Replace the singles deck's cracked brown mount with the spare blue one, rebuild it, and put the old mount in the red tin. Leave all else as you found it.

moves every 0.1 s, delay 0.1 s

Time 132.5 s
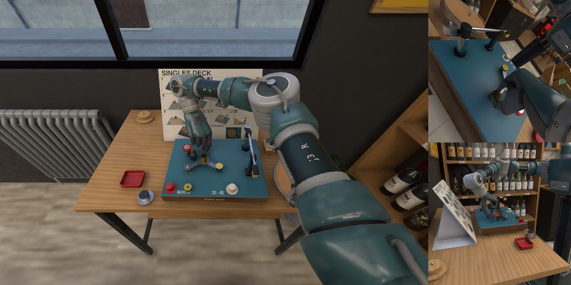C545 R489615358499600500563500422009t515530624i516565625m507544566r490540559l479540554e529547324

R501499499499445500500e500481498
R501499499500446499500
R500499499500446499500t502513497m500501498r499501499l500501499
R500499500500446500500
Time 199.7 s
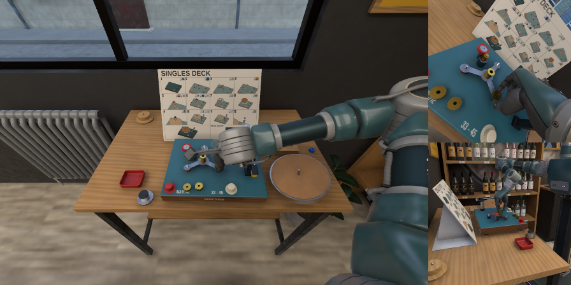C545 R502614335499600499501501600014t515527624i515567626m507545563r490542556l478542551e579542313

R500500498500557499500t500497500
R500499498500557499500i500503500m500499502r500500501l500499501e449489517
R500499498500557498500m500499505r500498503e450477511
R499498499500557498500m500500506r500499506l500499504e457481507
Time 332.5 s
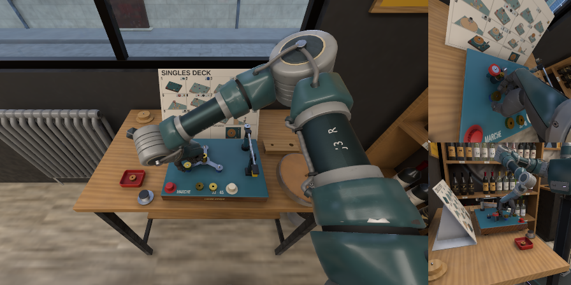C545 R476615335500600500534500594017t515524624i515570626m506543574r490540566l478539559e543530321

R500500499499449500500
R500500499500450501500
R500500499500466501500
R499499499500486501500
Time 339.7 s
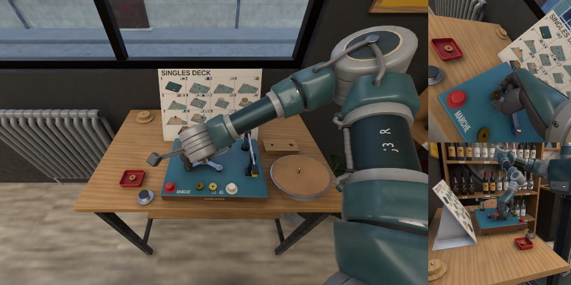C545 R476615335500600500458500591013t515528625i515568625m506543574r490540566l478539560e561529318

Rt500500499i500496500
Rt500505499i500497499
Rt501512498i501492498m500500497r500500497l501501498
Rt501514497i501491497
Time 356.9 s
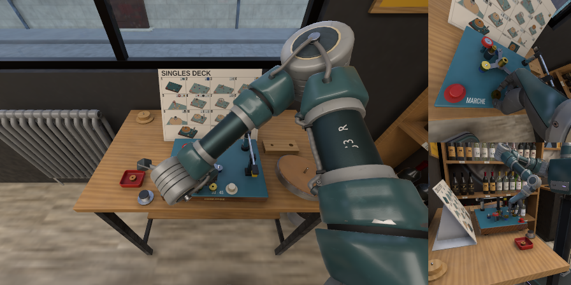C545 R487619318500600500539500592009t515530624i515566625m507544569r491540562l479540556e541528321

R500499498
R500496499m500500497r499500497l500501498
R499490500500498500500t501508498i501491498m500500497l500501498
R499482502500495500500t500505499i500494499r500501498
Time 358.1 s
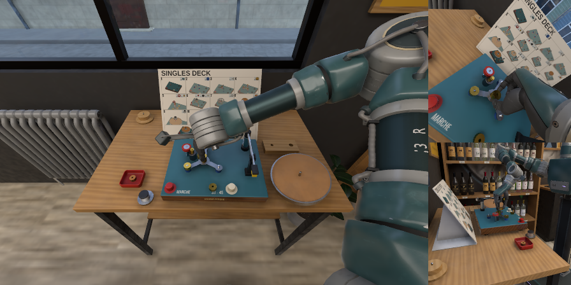C545 R488606344500600499468501595010t515530624i515566625m507544566r490542559l478541553e574527312

R501498532501474501500t501510498i501490498m500501497r499501498l500501498e518518497
R500498524501480501500e510517500
R501499515500487500500r500501498
R500499506500494500500
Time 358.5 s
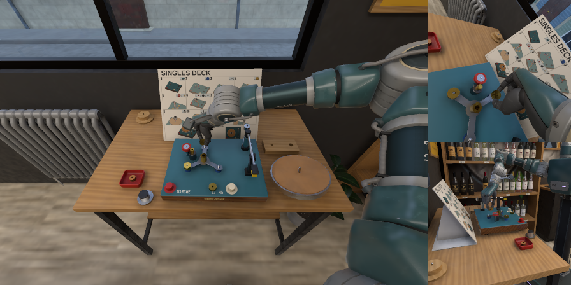C545 R489605357500600499438501578010t515530624i515565626m507545563r490543557l478542552e578532311

Rt501508498i501491498m500500499
R499500498501500501500t501505499i501494499m499500500r500499500
Rt501504499i501495499m500499502r500499502l501499501
Rt500504499m500499503r500499503l501499502
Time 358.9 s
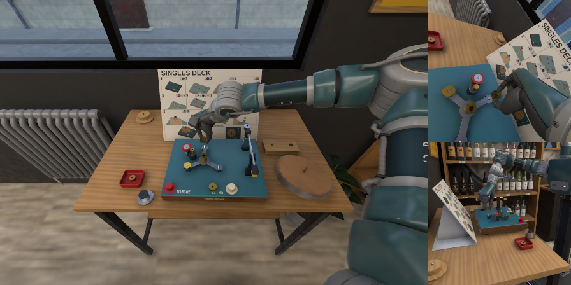C545 R489605358500600500435500576010t515530624i515566626m506545563r490543556l478542551e579532311

R499499499m500499503l501499502
Rm500500503r500499502l500500502
hold
hold
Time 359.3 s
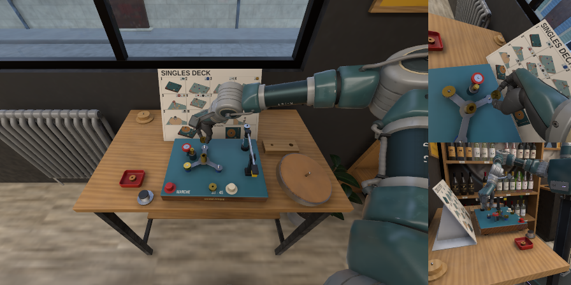C545 R489605358500600500436500576010t515530624i515566626m507544567r490542559l478541554e579532311

hold
hold
hold
hold
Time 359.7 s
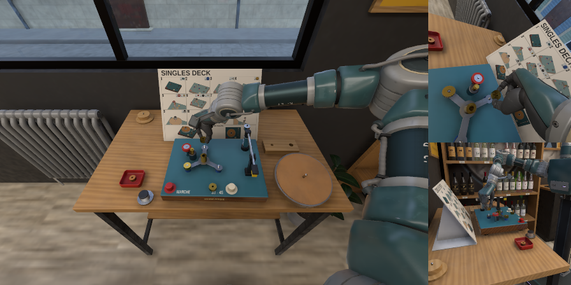C545 R489605358499600500436500576010t515530624i515566626m507544567r490541560l478541554e579532311

hold
hold
hold
hold
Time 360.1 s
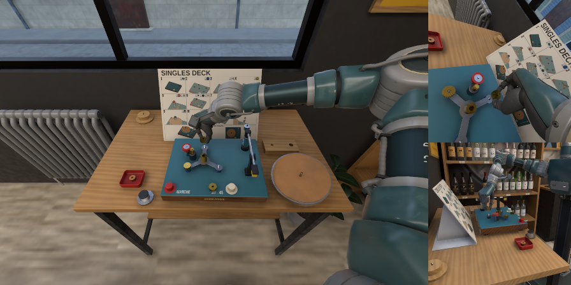C545 R489605358500600500436500576010t515530624i515566626m507544567r490541560l478541554e579532311

hold
hold
hold
hold
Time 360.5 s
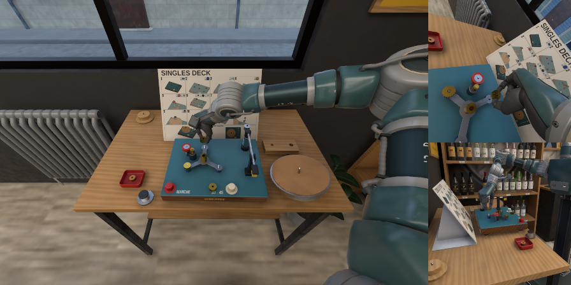C545 R489605358500600500436500576010t515530624i515566626m507544567r490541560l478541554e579532311

R501506499
R502511499
R501513499
R500511499
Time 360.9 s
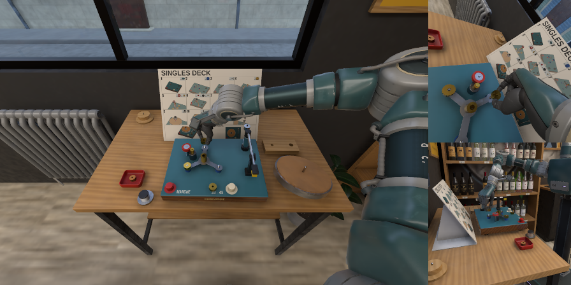C545 R489608358499600500436500576010t515530624i515566626m507544567r490541560l478541554e579534311

R499506499
hold
hold
hold
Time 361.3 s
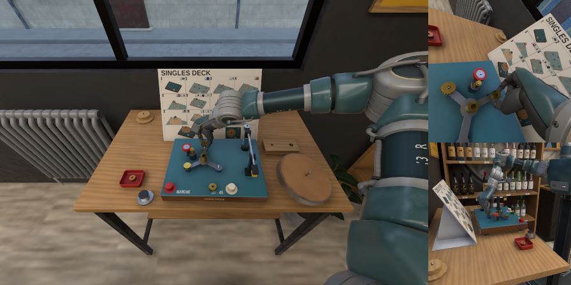C545 R489611359500600500436500577010t515530624i515566626m507544567r490541560l478541554e579535312

hold
hold
hold
R499500498
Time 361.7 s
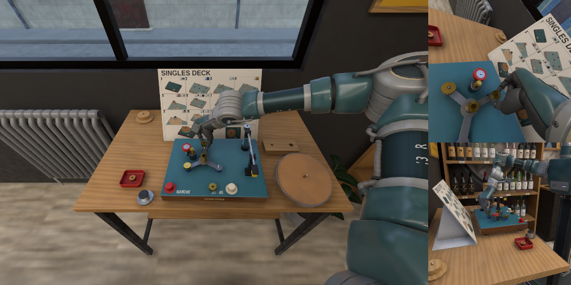C545 R489611359499600500436500576010t515530624i515566626m507544567r490541560l478541554e579535312

R499501498
R499503498
R499503499
R500503499
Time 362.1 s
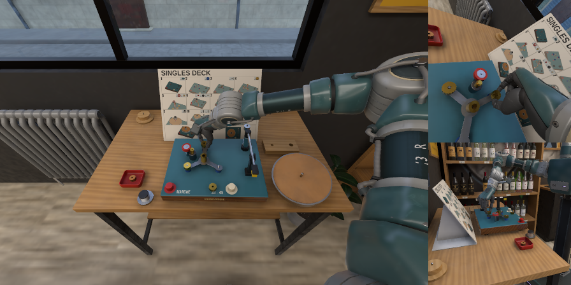C545 R489612358500600500436500576010t515530624i515566626m507544567r490541560l478541554e579536312

R500503499
R499504499
R499503499
R499503498
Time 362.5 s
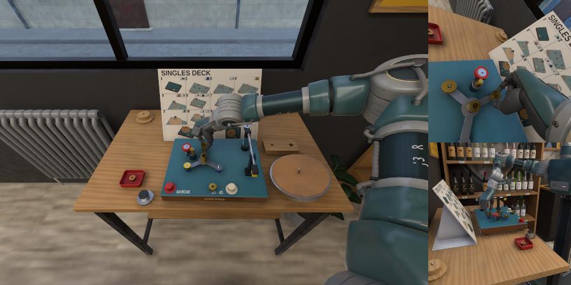C545 R489613359500600500436500576010t515529624i515566626m507544567r490541560l478541554e578537312

hold
hold
Rt501505499
R499501499500502499500t502507498i501492498m500500499
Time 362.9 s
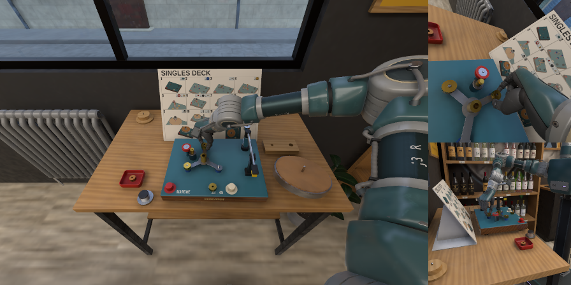C545 R489614358499600500436500577010t515529624i515566626m507544567r490541560l478541554e578537312

R499501498499517499500t502511498i501489497m500500498r500501498l501500499e498511504
R499500498500535499500t502512497i502488496m500500497l500501498e492521509
R500500498501548500500t502514496i502487496r500501497
R499500498501554500500i502486496m500501498l500501498
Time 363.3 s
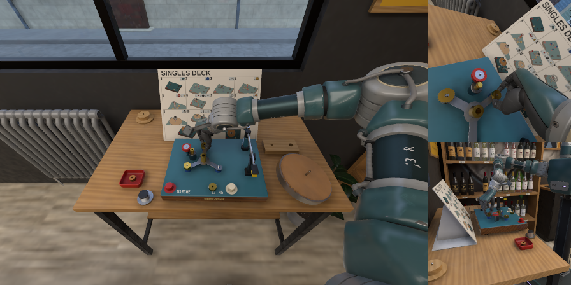C545 R489614358500600499465501594009t515530624i515565625m507544565r490542558l478541553e574542316

R499499499501556499500m500501498r500501498
R499499499501557499500t503513496e449501517
R499499499501558499500e449497513
R499499499501558499500
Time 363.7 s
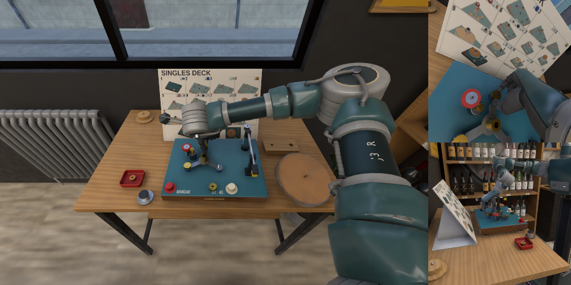C545 R489614358499600499544501590010t515530624i515564625m507545563r490543556l478542551e555542322

R499499499501557499500e451501507
R499499499500557499500e452493503
R499499499500557499500e455488499
R499498500501558499500e462496498
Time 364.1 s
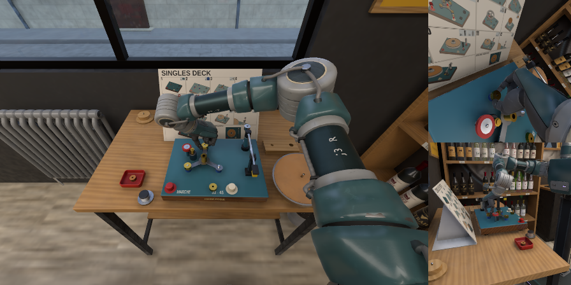C545 R489614358499600499596501528010t515529624i515564625m507545563r490543556l478542551e536540324

R499498500501558499500
R499499500501557500500
R499499500501557500500
R500499500501557500500
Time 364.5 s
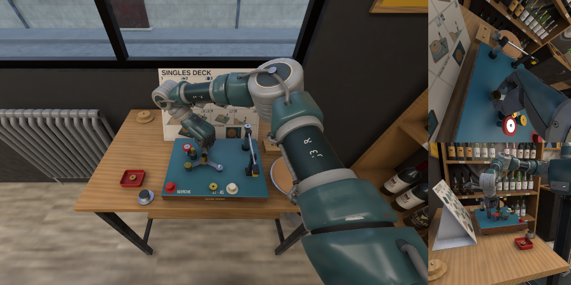C545 R489614358500600500585500448010t514530624i515564625m507545563r490543556l478542551e529546324

R500499500500558500500
R500499500500558500500e515509502
R500500499501557500500
R500500499501557500500
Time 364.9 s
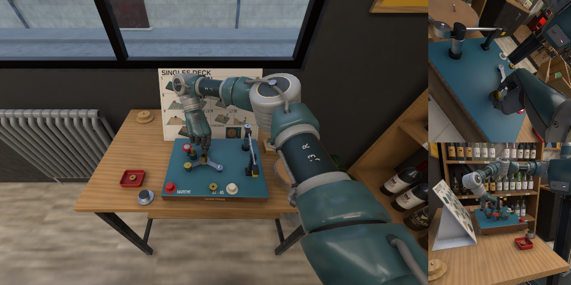C545 R488614358500600500518500402010t514530624i515564625m507545563r490543556l478542551e536550325

R501499499500545500500
R501499499499523501500
R500499498500507501500
hold
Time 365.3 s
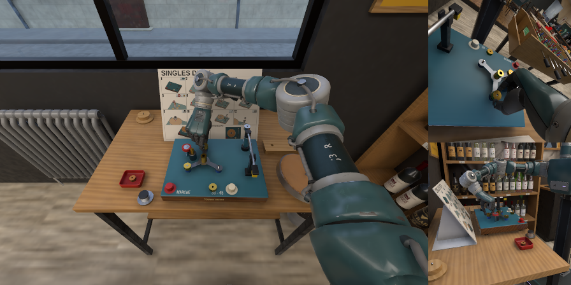C545 R488614358500600499468499405010t514530624i515564625m507545563r490543556l478542551e546550324

hold
hold
hold
R500500498500495499500t504512497i502490497
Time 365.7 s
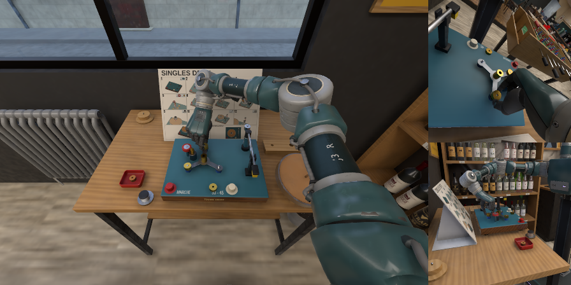C545 R488614358499600500468500405010t514529624i515564625m507545563r490543556l478542551e546550324

R500500498500488499500t502505499i501496499
R500499498500472500500t500499500i500501500
R501499498500457500500t499499500
R500499498500450499500t499498500i500501500
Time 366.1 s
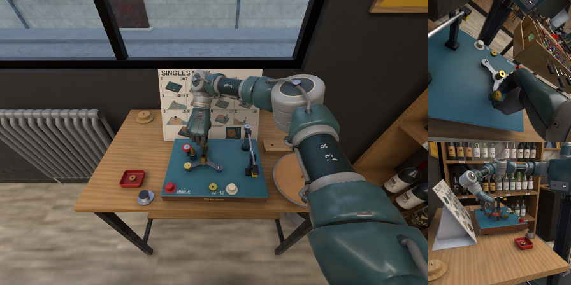C545 R489614358499600500496500400012t515528624i515566625m507545563r490543556l478542551e537550325

R499499498500448499500t499498500i500502500
R499498498499447499500t499496500i500504500
R500498499499448500500m500500501e486485497
R500499499500448500500t500498500m500499505r500500503l500500503
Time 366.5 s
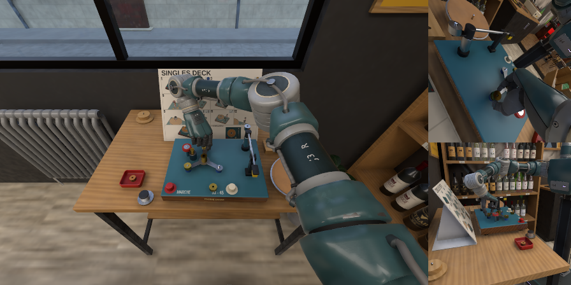C545 R489614357500600499567500425017t514525624i515569625m507545563r490543556l478542551e529546324

R500499499500448499500t501499500m500498507r500499504l501498505
R500499499500448499500t501500500m500498507r500498507l501497506
R500499499500449500500m499500506r500499504
R500499499500449500500m499500502r500500503l500500502
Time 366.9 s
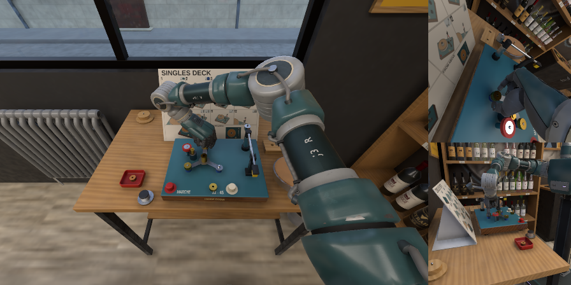C545 R489614358500600500600500493018t515524624i515570625m507543570r490541562l479539557e533538323

R500499499500449500500m500500502r500500502l500500502
R500499499499449500500m500501502
R500500499499449500500m500501502r500500502
R500500499500448500500r500499501
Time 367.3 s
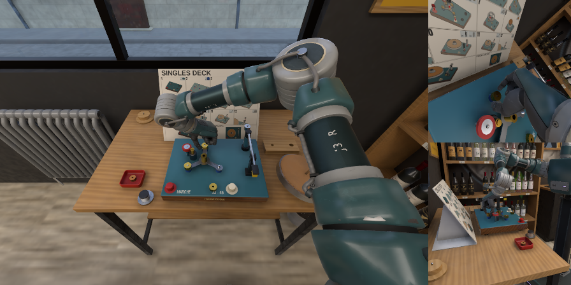C545 R489614358500600499577500564018t515524624i515570625m506543573r490541564l478539559e545532322

R499500498500448500500r500499501e541491491
R499499498500449501500r500499501
R499499499499449501500e549507489
R500500500499449501500e550516488
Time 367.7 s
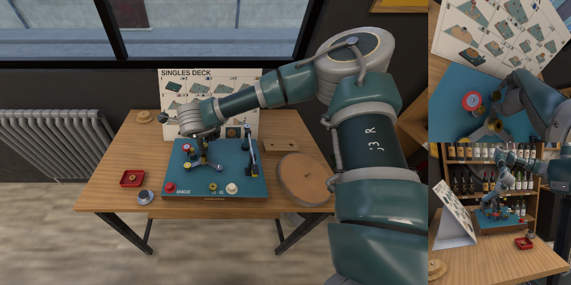C545 R489614358500600500511500599018t515524624i515570625m506544574r490540566l479539559e563531318

R500500500500452501500
R500500500501470501500
hold
R499500500500499501500
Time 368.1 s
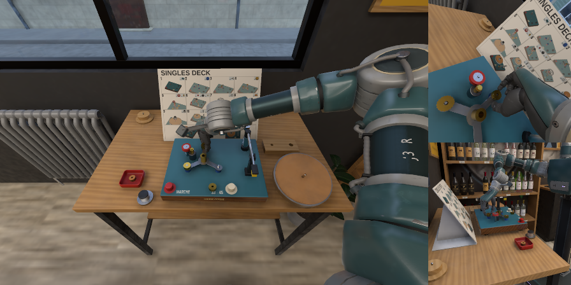C545 R489614358500600501457500590018t515524624i515570625m506544574r490540566l479539559e573534314

hold
hold
R500499499
hold
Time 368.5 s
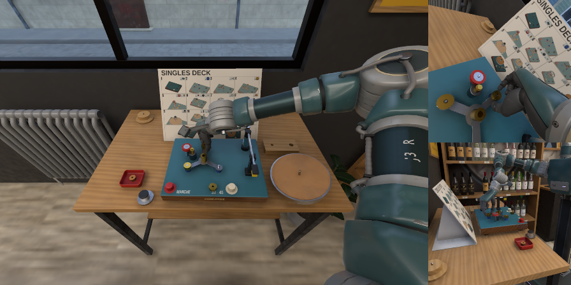C545 R489614358499600500457499590018t515524624i515570625m506544574r490540566l479539559e574534314

hold
Rt500504500i500496500
Rt500505500i500495500
Rt500505500i500495500
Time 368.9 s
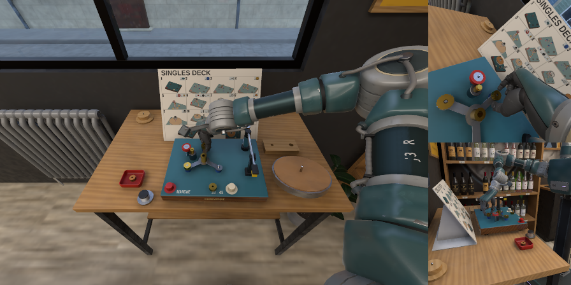C545 R489614358499600500457499590015t515526624i515568626m506544574r490540566l479539559e574534314

Rt500502500i500498500
Rt501506498i501493498m500500499r500500499l500500499
Rt501511497i501488497m500500497r500500497l501500497
R499500499500506499500t501514496i502486496
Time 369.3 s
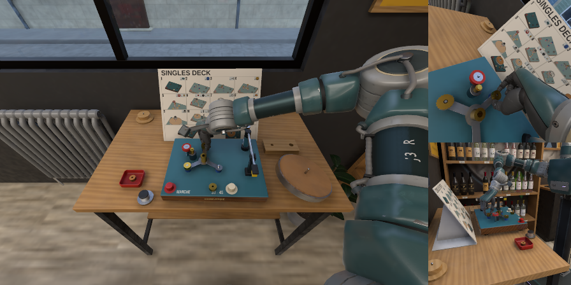C545 R489614358499600500457500590010t515529624i515565625m506544573r490540565l478539559e574534314

R499500498499526499500m500500497r500500497l501501497
R499499498500544500500m500500497r500500497
R499499498501552500500t502512497m500500497r500500497l500500498e457498515
R499499498501553499500t503513497i501487496m500500497r500500497l500500498
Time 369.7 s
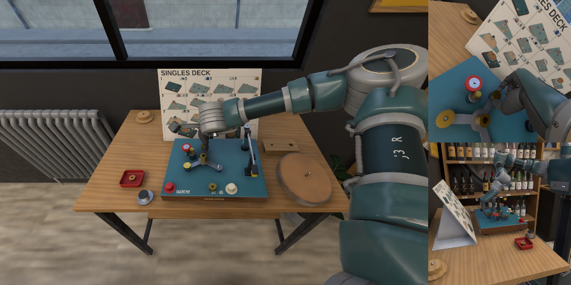C545 R489614358499600499500501600009t513530624i516564625m506544569r490540561l479540555e563534318

R499499499501553499500t504514496m500500497r500500497l500500498
R499499499500554499500m500500497l500501498
R499499499500554499500m500500497r500501498l500501498e458508507
R499499499501554499500
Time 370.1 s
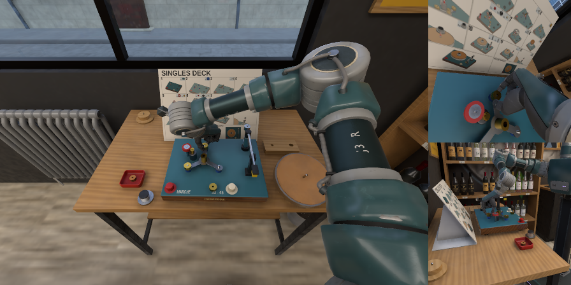C545 R489614358499600499570501571009t514529624i515564625m506544565r491540558l479540553e545536323

R499498499501554499500m500501498l500501499
R499499499500553500500r499501499l500501499e468509502
R499499499500553500500
R499498499501554499500
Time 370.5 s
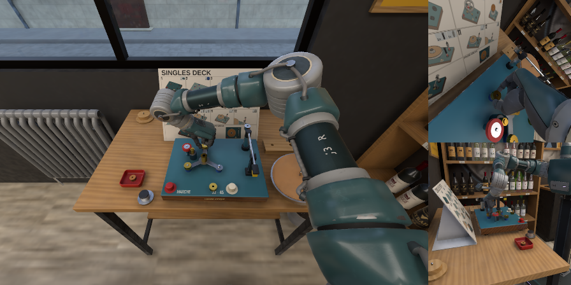C545 R489615357500600500600500501010t514529624i515564625m507545563r490541557l478542551e532541324

R499499499501554500500t504514496r500502499
R500499500501553500500
R500499500500553500500
R500499499500554500500e505513502
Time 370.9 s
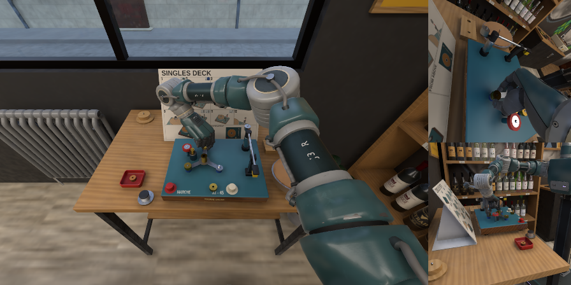C545 R489615358500600500572500430010t514529624i515564625m507545563r490543556l478542551e529549324

R500499499501554500500
R500499499501554500500
R501500500501554501500
R501500499501547501500
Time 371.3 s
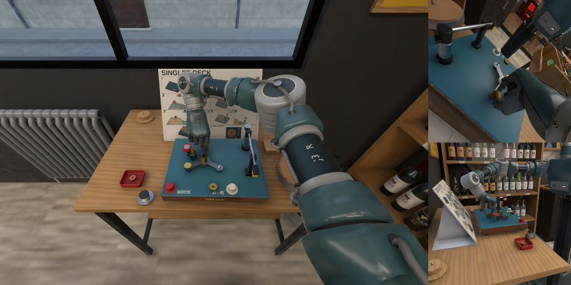C545 R489614358501600500501500400010t514529624i515564625m507545563r490543556l478542551e540551325

R501499499500528501500
R500499499
hold
hold
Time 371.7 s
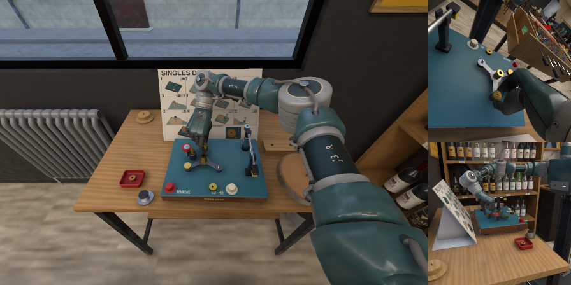C545 R488614358500600499468499405010t514529624i515564625m507545563r490543556l478542551e546551324

Rt504510498i501491498
hold
Rt504511497
Rt503509498i501492498
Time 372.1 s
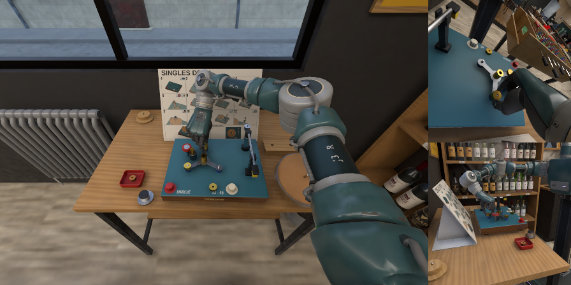C545 R488614358499600500468499405010t514529624i515564625m507545563r490543556l478542551e546551324

R500500498500495499500t501503499i500497499
R500500498500488499500t500499500i500501500
R500499498500472500500t500499500i500501500
R500499498500457500500t500498500i500502500
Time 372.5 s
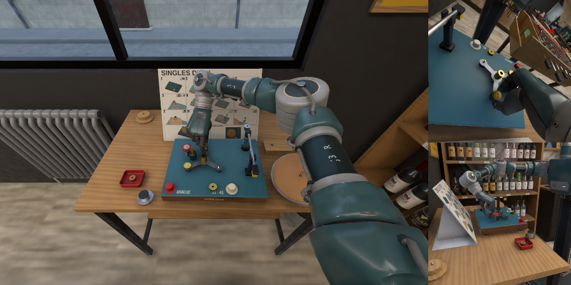C545 R489614358500600500480500402012t514528624i515566626m507545563r490543556l478542551e541551325

R499499498500450500500t500498500i500502500e462495500
R499499498500448500500t500496500i500504500
R499498498500447500500i500503500
R500499498500448499500m500499505r500498504l500498504
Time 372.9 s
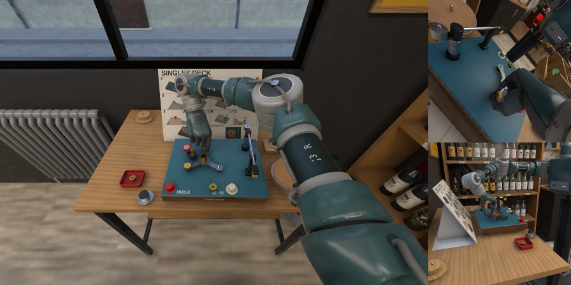C545 R489615358499600500551500414017t514525624i515569626m507545563r490543556l478542551e530548324

R500499499500448499500t501499500m500498507l500499503
R499499499500448499500t501500500m500498508r500498507l501498506
R500499499500448500500m500500503r500500504l500500503
R500499499499449500500m500500502r500500504l500500503
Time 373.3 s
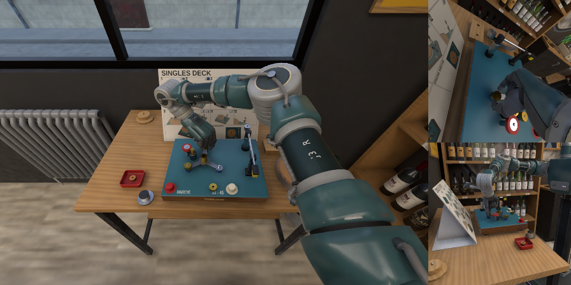C545 R489615358500600500597500474018t515523624i515570626m507542571r490541562l479540556e532542324

R500499499499449500500m500500502l500500502
R500499499500449500500m500500502r500500502e522481496
R500499499500449500500m500500502
R500499498500448500500m500501502r500499501l501500501
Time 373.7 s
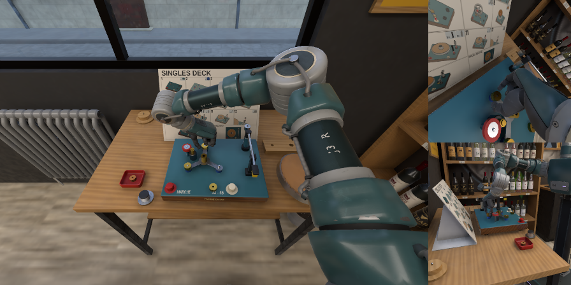C545 R490614358500600500588500548018t515524624i515570626m507543572r490541565l478540558e542534322

R500500499500448500500r500499501
R499500499500449500500l500499501
R499500499499449500500
R499500499499449501500e544500488
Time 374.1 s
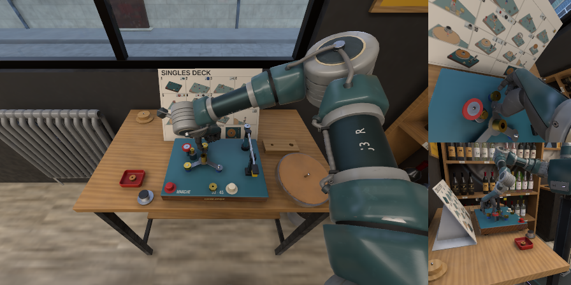C545 R489614358500600500530500595018t515524624i515570626m507543574r490540566l479539559e558531319

R500500499500449501500e548511487
R500500499500452501500
R500500500500470501500
R499499501500489501500
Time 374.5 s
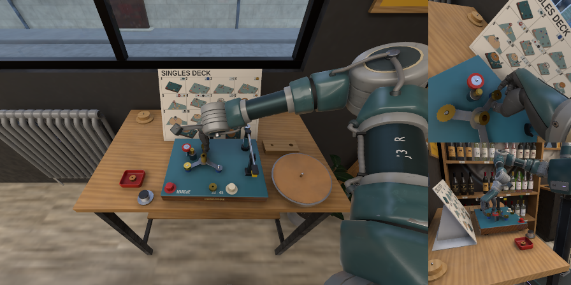C545 R489614358501600500460500592018t515524624i515570626m507543574r490540566l478539560e573534314

hold
hold
hold
hold
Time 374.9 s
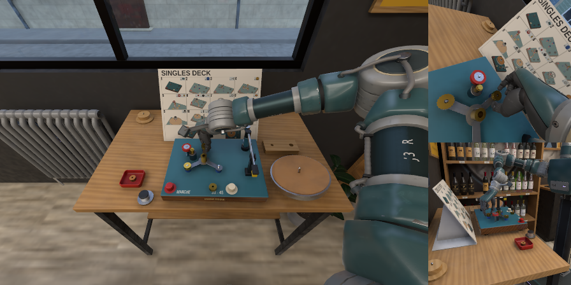C545 R489614358500600500457500590018t515524624i515570626m507543574r490540566l478539560e574534314

hold
Rt500503500i500496500
Rt500505500i500494500
Ri500494500
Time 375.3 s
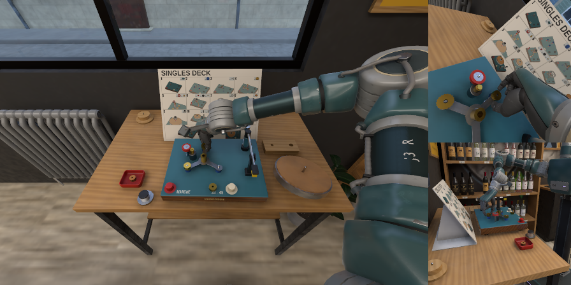C545 R489614358500600500457500590016t515525624i515568626m507543574r490540566l478539560e574534314

Rt500504500i500496500
Rt500502500i500496499
Rt500507498i501491497m500500498r500501498l501501498
Rt501512497i502486496m500500497r500500497
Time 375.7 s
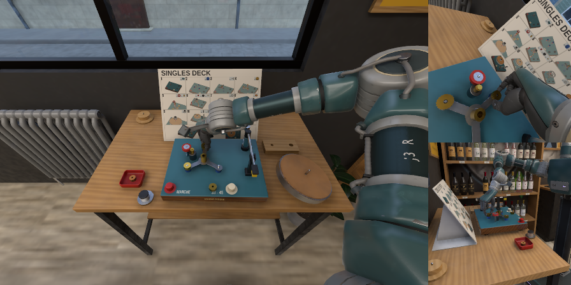C545 R489614358500600500457500590011t515528624i515565626m507543574r490540566l478539560e574534314

Rt501513496i502486496m500500497r500500497l501501497
R500499498500505500500t501514496i502486496m500500497r500500497
R500499498500524500500m500500497r500500497l500500498
R499499498500543499500m500500497r500500497l500500498
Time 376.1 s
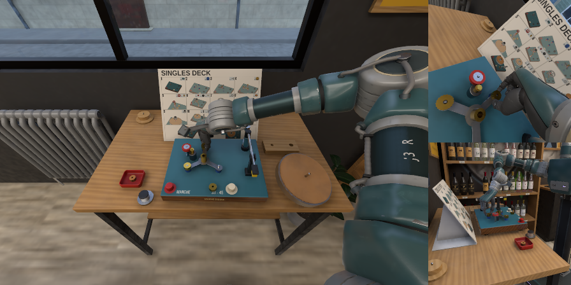C545 R489614358500600499464500593009t515529624i515564625m507544570r490540562l479540556e572534315

R499499498501551499500m500500497r500500497l500500498
R499499499501553499500
R500498499501553499500m500500497r500501497l500501498e454502512
R500498499501554499500
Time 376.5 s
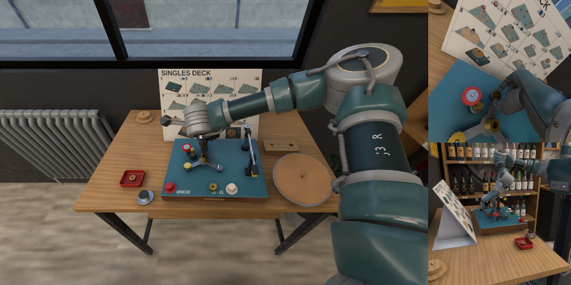C545 R489614358499600500536501593009t514529624i515564625m507544567r490540559l479540554e554535321

R499498499501554499500t502514496m500500497l500501498
R499499499500553499500m500501498r499501499l500501498
R499498499500553500500e466512504
R500498498500553500500e468505501
